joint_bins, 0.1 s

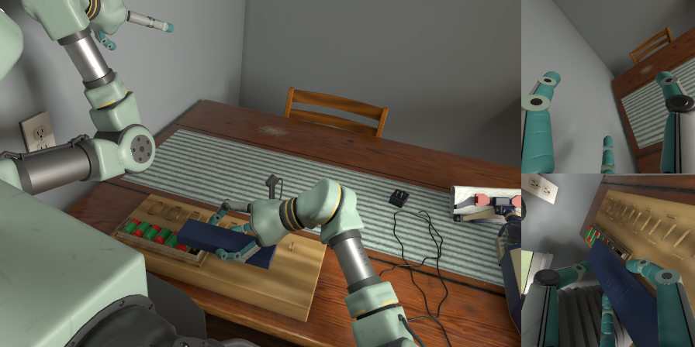R joints 49 28 -44 102 -112 92 -72, 456 3 128, -15 80 -58, 11 -57 -81, 59, tips 0 -35 147, 34 18 147, -34 19 147. L joints 73 -4 17 121 52 -158 131, 586 333 474, 93 20 -31, 18 -98 -11, 142, tips 0 82 147, 71 -41 147, -71 -41 147. Torso joints 298. Camera -62 -308 675, 76 36 -55, 48 -87 9

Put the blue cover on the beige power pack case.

129 119 124 128 121 125 136 79 128 128 128 126 127 127 129 128 128 128 128 128 128 128 128 128 255 128 128 128 128 128 128 128 128 128 128
